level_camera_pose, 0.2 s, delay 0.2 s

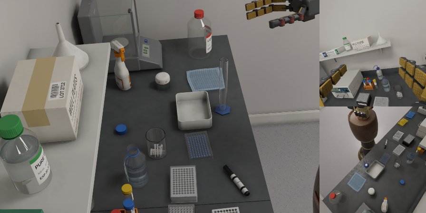R 218 591 1003, -95 9 -29, -26 24 93, 132. Camera 1132, -5 66 75, 100 8 0
R555648501405509471474524593132

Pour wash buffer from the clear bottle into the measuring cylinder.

R541667495405519476480522596129
